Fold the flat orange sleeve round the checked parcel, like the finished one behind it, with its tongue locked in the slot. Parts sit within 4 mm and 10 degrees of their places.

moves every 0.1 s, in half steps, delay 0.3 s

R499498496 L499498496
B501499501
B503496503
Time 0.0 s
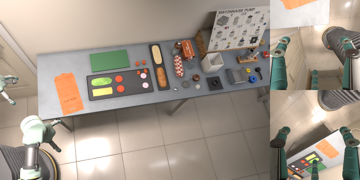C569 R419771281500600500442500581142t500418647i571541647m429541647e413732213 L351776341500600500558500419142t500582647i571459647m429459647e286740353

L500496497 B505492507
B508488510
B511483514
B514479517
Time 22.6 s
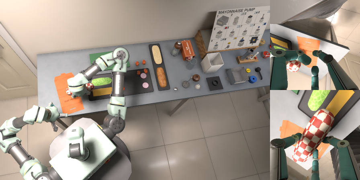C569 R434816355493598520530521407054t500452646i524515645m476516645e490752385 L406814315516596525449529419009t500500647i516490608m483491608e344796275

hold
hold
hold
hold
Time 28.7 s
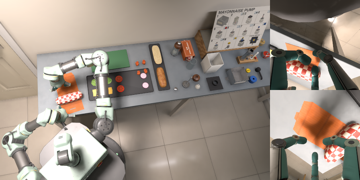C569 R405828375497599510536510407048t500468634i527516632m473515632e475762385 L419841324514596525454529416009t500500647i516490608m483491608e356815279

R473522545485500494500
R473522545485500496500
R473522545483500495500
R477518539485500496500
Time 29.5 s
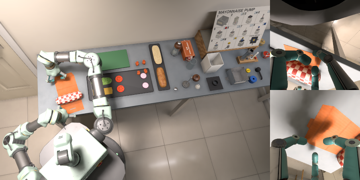C569 R396836391504599490536489407048t500469633i528516632m472516632e462768385 L419842324514596526454529416009t500500647i516490608m483491608e356816279

R501530498
R501530496 Lt500500501
R501526496
hold
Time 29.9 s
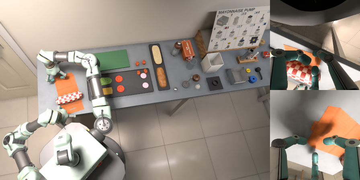C569 R395841392505599489536488407048t500468633i528516632m472516632e461771385 L419842324514596526454529416009t500500646i516490608m483491608e356816279

R501506496
Rt500499500
Rt500499501
L499498498500498500500
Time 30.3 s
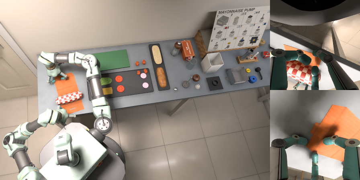C569 R395845392505599489536488407048t500469632i528516632m472516632e461773385 L419842324514596526454529416009t500500647i516490608m483491608e356816279

hold
hold
R502502494t500499501 L500502500
R505504491 L499506502
R506506485 L498506508
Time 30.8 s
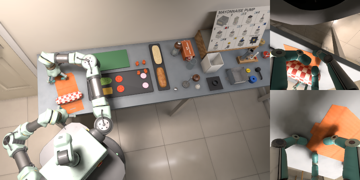C569 R395845392504599489536488407048t500468632i528516632m472516632e461773385 L419842324514596526454529416009t500500647i516490608m483491608e356816279

R507504481 L495504511
R507504483 L495502511t500503501
R506504487 L495502509t500504502
Rt500501501 Lt500504502
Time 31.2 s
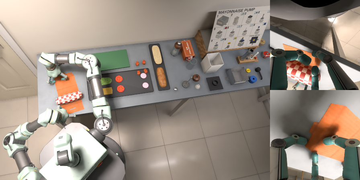C569 R396845390504599490536489407048t500468632i528516632m472516632e462773385 L418843326514596526454529416011t500497645i516490608m483491608e356817279

L496502507
R502498492t500504501 L496496507t500504502
R502490494 L495490505
R502482492t500505501 L495484505t500503502
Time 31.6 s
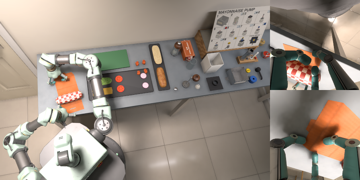C569 R396845389504599490536489407050t500465633i528516632m472516632e462773385 L418842326514596525454529416010t500499646i516490608m483491608e356817279

R503474490t500506500 L497480503502500501500
R503464488t500507499 L497474503504500499500t500499500
R506458487t500507498 L497470503509500496500t500496499
R506458485 L496472505512500495500t500495498
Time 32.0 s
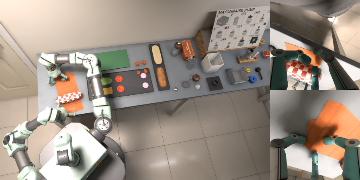C569 R396843389504599489536488407050t500464636i528516632m472516632e462772385 L418841327514596525454529416013t500505649i516490608m483491608e356815280

R507462483t500508498 L496476505512500495500t500494497
R504470486 L497482503511500497500t500493497
R502480494t500509498 L499488498509500496500t500492496
R497492503 L503492490514506494500t500491495
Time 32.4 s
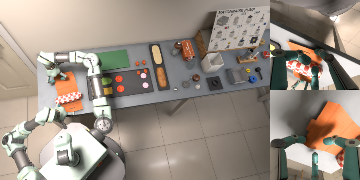C569 R397836388504599489535489407050t500464636i528516632m472516632e464768385 L418837327517594529455534417014t500506650i516490608m483491608e355814279

R497502512 L502496484520512489500t500492495
R502518515 L502502484520516489500t500493496
R507528519t500499499 L497506487515520490500t500498499
R508536515t500496499 L496510491513524489500t500502502
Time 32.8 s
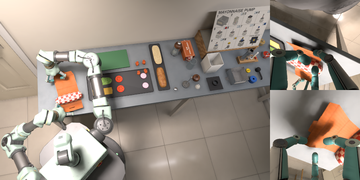C569 R396834389505599489536488407046t500472635i528516632m472516632e463767385 L418835327521591536454541421010t500499646i516490608m483491608e354818276

R506536510t500495499 L494514492514530487500t500504502
R501528502t500497499 L492516490514532485500
R500520500 L491518489514534485500
R499508498 L492518492514534485500
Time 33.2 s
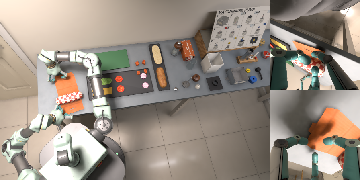C569 R397840392505599489536488407047t500469634i528516632m472516632e463771385 L418837325532586540447551433011t500498646i516490608m483491608e352826269

L494516492514532485500
L494514492514528487500
L496510493511524489500
L497506495
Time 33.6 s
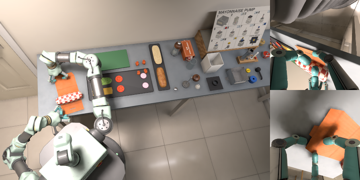C569 R397843392505599489536488407048t500468633i528516632m472516632e463772385 L417840324548579539440562449010t500500646i516490608m483491608e351835259

hold
hold
hold
R504500495 L498502499496502507500
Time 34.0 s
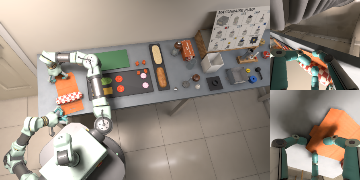C569 R397843392505599489536488407048t500468633i528516632m472516632e463773385 L416842323556574537438567459009t500500646i516490608m483491608e351838255

R505504491 L498504501492502512500
R507504489 L498504506492502512500
R505502491 L498500506
R505498491 L499498504
R503494490 L498498501t500501501
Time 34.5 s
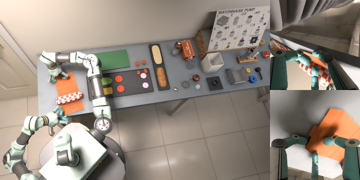C569 R398844392505599489536488407048t500468633i528516632m472516632e463773386 L416842324553578535435563458009t500500646i516490608m483491608e350835257

R502488492
R502478492
R503464490498502499500 Lt500502501
R504452486496502499500
